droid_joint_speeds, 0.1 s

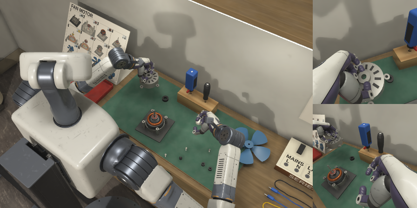R joints 6 48 -9 113 88 -62 14, 456 -194 983, -24 66 -71, 94 34 0, 16, tips 17 26 107, 17 69 107, 6 44 74, -10 40 66, -21 39 59. L joints 24 23 -23 111 24 -81 45, 571 133 960, 4 -34 -94, -99 -11 0, 15, tips 18 -26 107, 17 -66 108, 7 -45 62, -10 -43 56, -22 -42 51. Torso joints 766. Base. Camera -198 -523 2085, 47 38 -80, 60 -80 -2

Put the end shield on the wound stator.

[0.00, 0.00, 0.00, 0.00, 0.00, 0.00, 0.00, 0.83, 0.000, 0.000, 0.000, 0.000, 0.000, 0.000, 0.000, 0.000, 0.000, 0.000, 0.000, 0.000, 0.000, 0.000, 0.000, 0.04, -0.01, -0.14, 0.33, 0.44, -0.18, -0.31, 1.00, 0.000, 0.000, 0.000, 0.000, 0.000, 0.000, 0.000, 0.000, 0.000, 0.000, 0.000, 0.000, 0.000, 0.000, 0.000, 0.000, 0.000, 0.000, 0.00]
